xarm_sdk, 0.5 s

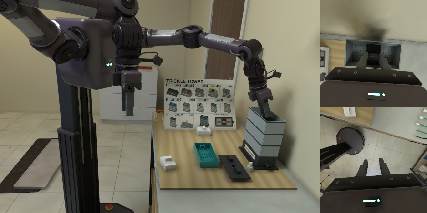R 383 -259 336, -1 -1 -100, 77 -64 0, 34. L 738 261 236, 35 21 -91, 52 -86 0, 33. Base. Camera 765 -803 584, -42 84 -34, 88 46 5
right.set_servo_cartesian([383.3, -259.0, 336.2, -179.9, 0.4, 50.3])
right.set_gripper_position(262)
left.set_servo_cartesian([737.7, 261.1, 236.0, 179.9, -24.1, 31.1])
left.set_gripper_position(255)
base.move(0.0, 0.0, 0.0)

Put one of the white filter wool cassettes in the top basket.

right.set_servo_cartesian([382.9, -259.6, 336.2, -179.9, 0.4, 50.3])
left.set_servo_cartesian([702.6, 230.5, 267.9, 180.1, -23.7, 17.0])
base.move(-0.1, 0.2, 0.0)
